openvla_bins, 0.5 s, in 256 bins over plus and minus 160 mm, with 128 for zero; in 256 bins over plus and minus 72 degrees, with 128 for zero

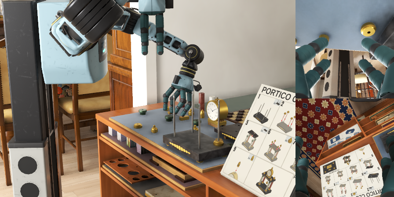R 12 -133 1238, 2 97 25, 1 -25 97, 112, tips 19 -66 131, 19 66 131, -19 66 131, -19 -66 131. L 100 43 1843, -33 94 -4, 60 18 -78, 45, tips 18 31 131, 19 -31 131, -19 -31 131, -19 30 131. Base. Camera 603, -2 -97 -25

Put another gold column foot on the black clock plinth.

128 128 128 128 128 128 255 128 128 128 128 128 128 128 128 128 128 128 128 53 131 170 133 129 122 103 128 128 128 128 128 128 128 128 128 128 128 128 128 128 128
